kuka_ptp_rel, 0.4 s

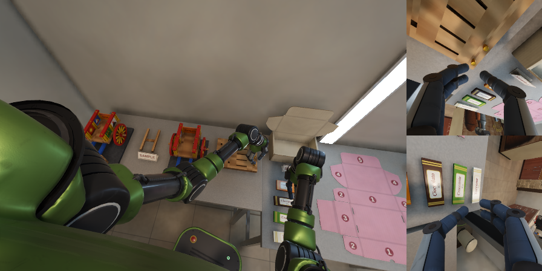R joints -3 9 88 0 -98 155, 443 -238 960, -57 -30 -76, -67 -36 65, 20, tips 0 -19 146, 12 18 146, -12 18 147. L joints -20 23 61 32 -52 148, 588 -44 911, -14 -18 -97, 72 -69 2, 19, tips 0 19 145, 12 -18 147, -12 -18 146. Torso joints 794. Base. Head 25 57. Camera 98 29 1786, 49 23 -84, 42 -91 0

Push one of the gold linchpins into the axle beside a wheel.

R: GRIP(20.6)
L: PTP_REL {A1 -0.01, A2 2.91, A3 -11.70, A4 4.62, A5 7.22, A6 -6.83}
L: GRIP(19.8)
